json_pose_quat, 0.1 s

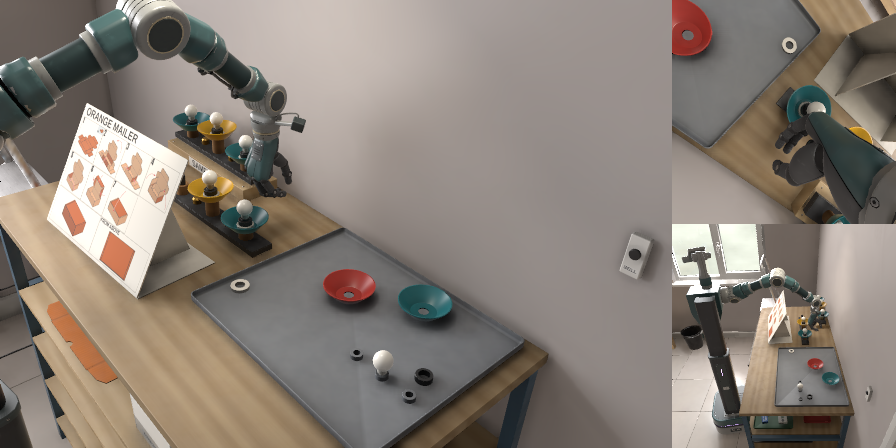R -54 -761 126, -4 -61 -79, 5 79 -61, 16, tips 15 31 124, 24 62 125, 6 63 125, -10 40 66, -21 39 60. Base. Camera -929 152 787, 53 -67 -52, -77 -63 3
{"arm": {"position": [-0.054, -0.761, 0.126], "rotation": [0.009, -0.030, -0.946, 0.323], "gripper": 0.016, "thumb": [0.015, 0.031, 0.124], "index": [0.024, 0.062, 0.125], "middle": [0.006, 0.063, 0.125], "ring": [-0.010, 0.040, 0.066], "little": [-0.021, 0.039, 0.060]}, "base": [0.000, 0.000, 0.000]}

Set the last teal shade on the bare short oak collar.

{"arm": {"position": [-0.053, -0.761, 0.126], "rotation": [0.010, -0.030, -0.946, 0.323]}, "base": [-0.011, -0.001, -0.055]}
